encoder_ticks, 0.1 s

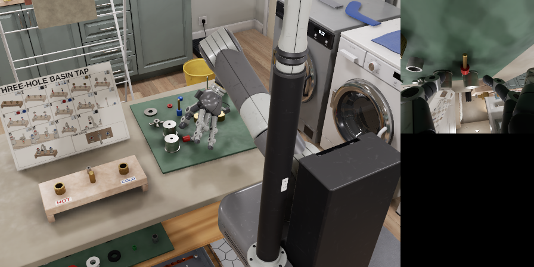R joints -7 59 -34 85 37 101 102, 645 19 54, -6 67 -74, -99 6 14, 85, tips 0 -62 176, 30 125 157, 0 46 176, -30 122 160. Torso joints 814. Base. Camera -552 558 1054, 71 -35 -61, -45 -89 -2
1966,2716,1656,3014,2465,3193,3213,85,0,-62,176,30,125,157,0,46,176,-30,122,160,814,0,0,2048

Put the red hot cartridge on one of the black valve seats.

1966,2716,1656,3014,2465,3193,3213,65,0,-52,176,30,125,157,0,33,160,-30,125,157,814,0,0,2048
